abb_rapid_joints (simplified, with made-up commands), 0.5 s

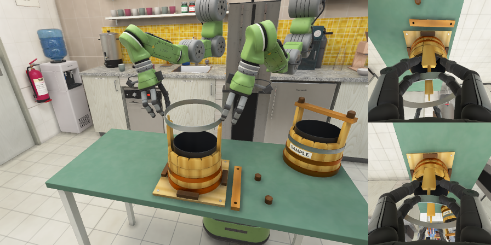R joints 27 -6 82 33 80 -151 -135, 501 -330 1088, 4 29 -96, -100 4 -3, 40, tips 19 -28 146, 18 28 147, -18 28 146, -18 -28 146. L joints -26 4 59 54 142 138 -23, 509 -81 1087, 3 -28 -96, 100 -3 4, 40, tips 18 28 147, 18 -28 147, -18 -28 147, -18 28 147. Torso joints 847. Base. Camera 1165 -73 1370, -88 -22 -43, -23 97 -4
T_ROB_R: MoveAbsJ [26.5,-5.6,82.4,32.7,80.3,-151.2,-135.2], v10, fine, tool0;
T_ROB_R: g_MoveTo 39.9;
T_ROB_R: Set_thumb [18.7,-28.0,146.3];
T_ROB_R: Set_index [18.4,27.9,146.8];
T_ROB_R: Set_middle [-18.4,27.9,146.4];
T_ROB_R: Set_ring [-18.4,-28.2,146.5];
T_ROB_L: MoveAbsJ [-26.2,4.3,58.7,54.4,142.3,137.8,-22.8], v10, fine, tool0;
T_ROB_L: g_MoveTo 40.0;
T_ROB_L: Set_thumb [18.5,27.9,146.8];
T_ROB_L: Set_index [18.4,-28.1,146.7];
T_ROB_L: Set_middle [-18.4,-28.2,146.5];
T_ROB_L: Set_ring [-18.4,28.2,146.9];
Set_torso [847.5];
Set_base [0.0,0.0,0.0];

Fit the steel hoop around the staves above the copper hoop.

T_ROB_R: MoveAbsJ [27.7,-10.1,65.6,49.8,70.2,-134.2,-151.8], v200, fine, tool0;
T_ROB_R: g_MoveTo 39.5;
T_ROB_R: Set_thumb [18.7,-27.4,146.3];
T_ROB_R: Set_index [18.4,27.9,146.9];
T_ROB_R: Set_middle [-18.4,28.9,147.5];
T_ROB_R: Set_ring [-18.4,-24.7,145.8];
T_ROB_L: MoveAbsJ [-28.0,0.2,48.0,62.5,150.9,119.1,-12.7], v150, fine, tool0;
T_ROB_L: g_MoveTo 40.3;
T_ROB_L: Set_thumb [18.5,28.0,146.8];
T_ROB_L: Set_index [18.4,-28.3,146.8];
T_ROB_L: Set_middle [-18.4,-21.3,144.7];
T_ROB_L: Set_ring [-18.4,26.2,145.9];
Set_base [0.1,0.0,0.0];
